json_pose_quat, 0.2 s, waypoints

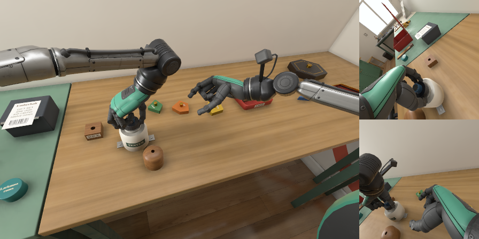R 475 -192 971, -2 82 -57, 100 2 -1, 39, tips 15 9 125, 15 84 126, 6 44 74, -10 40 66, -22 39 59. L 497 1 917, -1 -1 -100, -2 -100 1, 39, tips 15 -19 125, 24 -72 126, 6 -73 126, -10 -40 66, -22 -39 60. Base. Head -17 39. Camera 141 -26 1284, 65 -23 -73, -29 -96 4
{"right": {"position": [0.475, -0.192, 0.971], "rotation": [0.332, -0.624, -0.631, -0.321], "gripper": 0.039, "thumb": [0.015, 0.009, 0.125], "index": [0.015, 0.084, 0.126], "middle": [0.006, 0.044, 0.074], "ring": [-0.010, 0.040, 0.066], "little": [-0.022, 0.039, 0.059]}, "left": {"position": [0.497, 0.001, 0.917], "rotation": [0.007, 1.000, -0.008, -0.003], "gripper": 0.039, "thumb": [0.015, -0.019, 0.125], "index": [0.024, -0.072, 0.126], "middle": [0.006, -0.073, 0.126], "ring": [-0.010, -0.040, 0.066], "little": [-0.022, -0.039, 0.060]}, "base": [0.000, 0.000, 0.000], "head": [-0.298, 0.681]}

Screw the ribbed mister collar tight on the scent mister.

{"right": {"ring": [-0.010, 0.040, 0.065], "little": [-0.021, 0.039, 0.059]}, "left": {"position": [0.497, 0.000, 0.916], "rotation": [0.007, 1.000, -0.025, -0.003], "gripper": 0.023, "thumb": [0.016, -0.033, 0.122], "index": [0.023, -0.069, 0.125], "middle": [0.006, -0.069, 0.124], "ring": [-0.010, -0.040, 0.063], "little": [-0.021, -0.039, 0.057]}}
